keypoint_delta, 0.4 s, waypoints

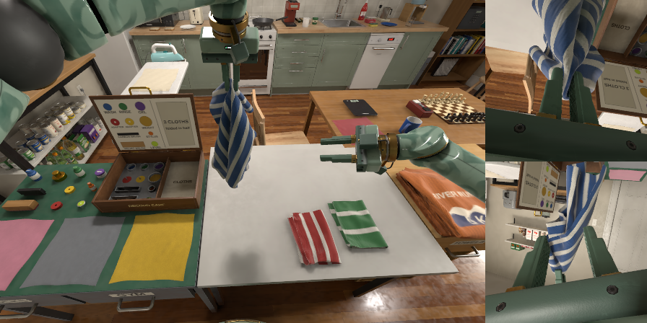R 224 361 395, -90 32 30, -18 35 -92, 40. L -27 213 466, -1 96 27, -100 -1 -1, 10. Base. Head 0 46. Camera 1521, 0 72 70, 100 0 0

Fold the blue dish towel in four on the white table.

R466549497503474511487455510 L500500500505500500496500500 B500500500
